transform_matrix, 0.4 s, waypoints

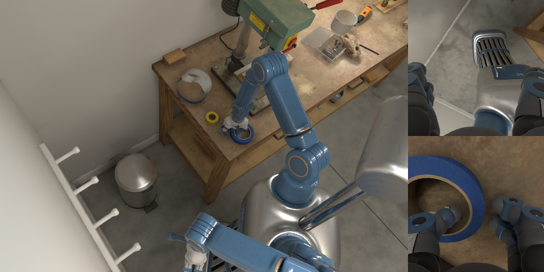R 245 -460 28, -1 0 -100, 99 17 -1, 36, tips 0 -30 116, 15 29 117, -15 29 118. L 357 169 389, 0 0 -100, 0 -100 0, 115, tips 0 72 116, 15 -71 117, -15 -71 117. Camera 422 357 1433, -3 -47 -88, -98 -15 11
right matrix: -0.172 0.985 -0.008 0.245 0.985 0.172 -0.002 -0.460 0.000 -0.008 -1.000 0.028; gripper: 0.036; thumb: 0.000 -0.030 0.116; index: 0.015 0.029 0.117; middle: -0.015 0.029 0.118
left matrix: 1.000 0.000 0.000 0.357 0.000 -1.000 0.000 0.169 0.000 0.000 -1.000 0.389; gripper: 0.115; thumb: 0.000 0.072 0.116; index: 0.015 -0.071 0.117; middle: -0.015 -0.071 0.117

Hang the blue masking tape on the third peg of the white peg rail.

right matrix: -0.172 0.985 0.004 0.245 0.985 0.172 0.002 -0.460 0.001 0.005 -1.000 0.025; gripper: 0.027; thumb: 0.000 -0.025 0.116; index: 0.015 0.024 0.117; middle: -0.015 0.024 0.118
